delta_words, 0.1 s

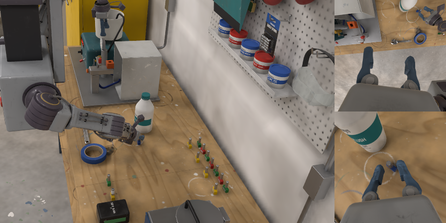R -14 1119 1428, 38 63 68, 87 0 -49, 28. L -202 705 1638, 12 99 1, -4 2 -100, 72. Camera 1176, 6 56 83, 99 -11 0

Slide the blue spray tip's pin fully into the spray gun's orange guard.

R right 5 down 9 away 10 tipaway 0 close 2 L tipaway 0
